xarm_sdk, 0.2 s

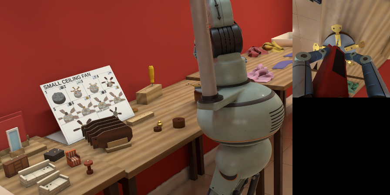R 282 -287 248, 2 -5 -100, 97 -24 3, 30, tips 0 -40 145, 10 11 144, -9 10 142. Base. Camera -743 1194 617, 68 -68 -29, -73 -68 -11
arm.set_servo_cartesian([282.3, -286.8, 247.8, 178.3, 2.7, 76.0])
arm.set_gripper_position(180)
arm.move_thumb(0.0, -40.0, 144.7)
arm.move_index(10.3, 11.3, 143.8)
arm.move_middle(-9.2, 10.3, 142.3)
base.move(0.0, 0.0, 0.0)

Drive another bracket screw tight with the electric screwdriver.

arm.set_servo_cartesian([282.2, -286.8, 244.8, 178.4, 2.7, 76.0])
arm.set_gripper_position(91)
arm.move_thumb(0.0, 3.9, 122.1)
arm.move_index(-10.8, -19.6, 116.7)
arm.move_middle(-0.4, -18.4, 127.7)
base.move(-0.1, 0.0, 0.0)
